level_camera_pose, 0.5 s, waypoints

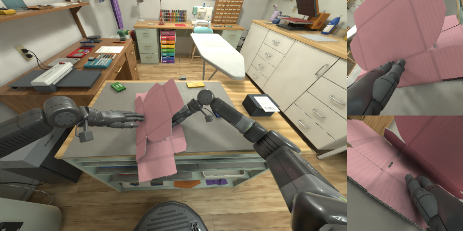R 17 493 366, -21 98 -3, -96 -21 -20, 30, tips 55 104 74, 27 143 95, 4 155 100, -18 145 97, -39 120 89. L -212 432 287, 1 100 2, -75 2 -66, 31, tips 55 -104 74, 27 -143 97, 5 -156 99, -18 -145 97, -40 -121 88. Base. Head -9 39. Camera 468, 2 74 67, 100 -3 0
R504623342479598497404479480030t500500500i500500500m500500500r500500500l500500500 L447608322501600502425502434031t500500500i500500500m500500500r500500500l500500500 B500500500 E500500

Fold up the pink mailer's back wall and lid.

R506626341487599497403486480015i500498503m500478520r500495505l499502497 L429609332499600500425499434028i500499499m500504505r500501500l499498497
